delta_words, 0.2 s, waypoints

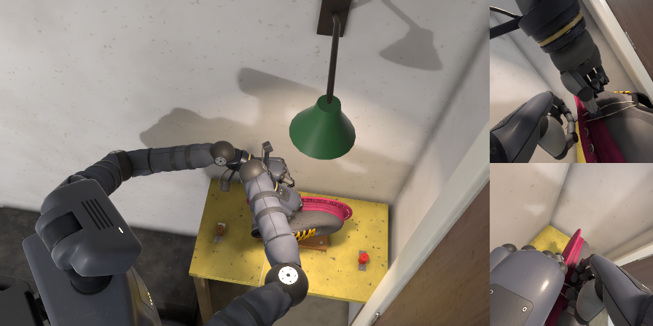R 123 1277 693, -8 99 11, 97 10 -22, 5, tips 17 33 107, 18 62 108, 7 44 74, -9 40 66, -22 39 59. L 136 1277 748, 52 84 -15, -83 54 14, 0, tips 17 -39 106, 19 -51 108, 7 -45 63, -10 -43 56, -22 -42 51. Base. Camera 1487, 1 83 55, 100 -1 0

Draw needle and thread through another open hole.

R right 1 tipaway 0 open 1t500500500i500500500m500500500r500500500l500500500 L right 6 away 33 tipaway 0t502490494i503510493m500500500r500500500l500500500 B500500499
